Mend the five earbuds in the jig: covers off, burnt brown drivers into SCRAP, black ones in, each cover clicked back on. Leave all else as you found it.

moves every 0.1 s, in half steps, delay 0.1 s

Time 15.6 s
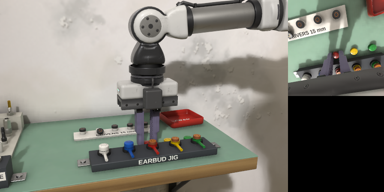C515 R502560377500600500596500527026e592493382

hold
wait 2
R500484500
R499468498
R492458490
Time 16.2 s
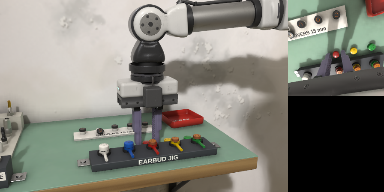C515 R502557377500600500596500527027e592492382

R483460475
R473468459e469478501
R465478447e461474501
R467492449
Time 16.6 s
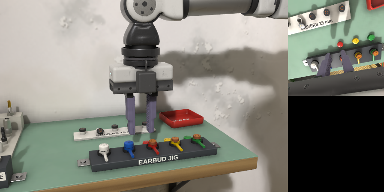C515 R497550369500600500596500527027e586487382

R472504461
R485520478
R494528492
R500520500
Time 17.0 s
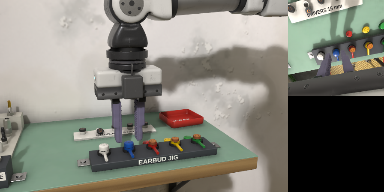C515 R494553364501600500596499527027e582488383

hold
hold
R500500500500500500473
hold
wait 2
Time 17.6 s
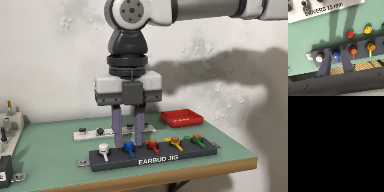C515 R494554364500600500596500527023e582489383

R500500500
hold
hold
hold
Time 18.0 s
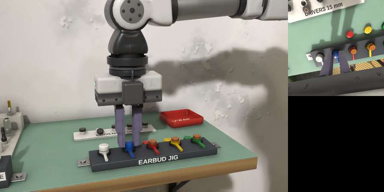C515 R494554364500600500596500527017e582489383

R500496500
R500488500
R500478500
R500474502
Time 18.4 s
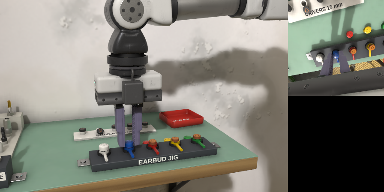C515 R494552364500600500596500527017e582488383

R496482518
R490492533
R488512542e495506503
R487526544e495514505
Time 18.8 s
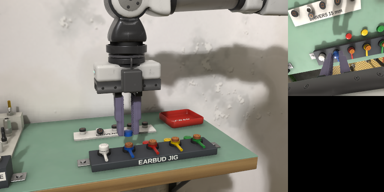C515 R493550368501600500596499527017e581488383

R492534533e497518505
R496536518e501516504
R499536504
R498532500
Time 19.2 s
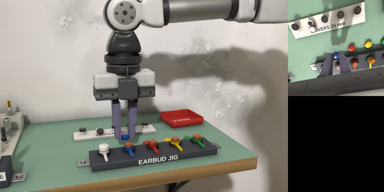C515 R491556374501600500596499527017e581490383

R500520500
R500508500
hold
hold
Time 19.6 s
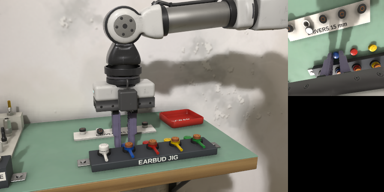C515 R491560374500600500596499527017e580492384

R500500500500500502510
hold
R500500500500500500500
hold
hold
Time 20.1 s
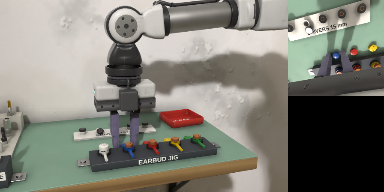C515 R491560374500600500596500527027e580493384

hold
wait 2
R500484500
R499468498
R493458488
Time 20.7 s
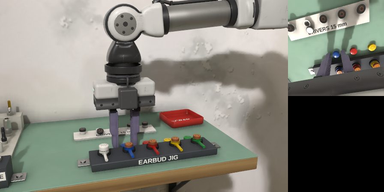C515 R491557374500600500596500527027e581491384

R483460475
R471468458e468476496
R465478447
R467492447
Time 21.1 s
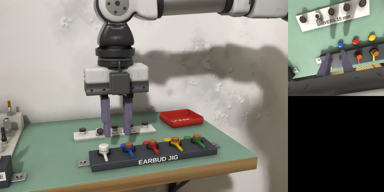C515 R486550366500600500596500527027e575487383

R475504459
R487520478
R496528493
R500522500
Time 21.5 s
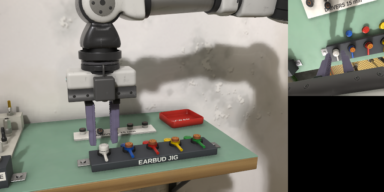C515 R483553361500600500596500527027e570489383

hold
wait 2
R500500500500500500473
hold
hold
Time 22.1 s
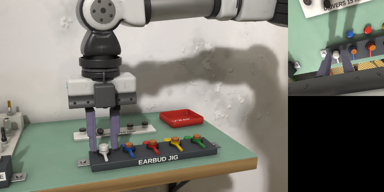C515 R483554361500600500596500527027e570489383

hold
hold
hold
hold
